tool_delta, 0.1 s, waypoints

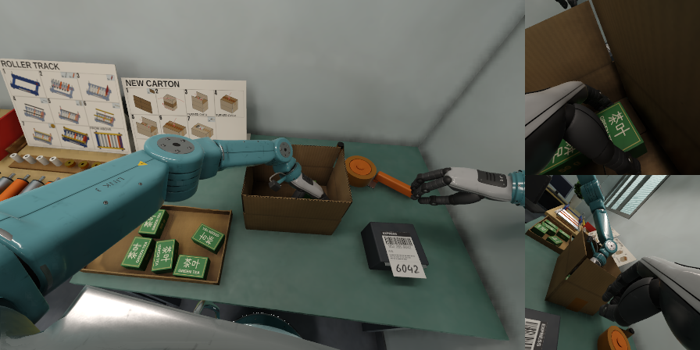R 365 416 260, -37 91 21, -79 -42 45, 6, tips 15 37 124, 21 57 126, 4 58 125. L 135 587 309, -2 94 -34, -100 0 6, 87, tips 15 4 124, 22 -98 125, 4 -98 125. Base. Head 12 52. Camera 624, 0 79 62, 100 0 0

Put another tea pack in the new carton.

R499500500500500500501t500499500i500501499m500500499 L524500434500500500501t500500500i500499500m500500500 B500500500 E495497
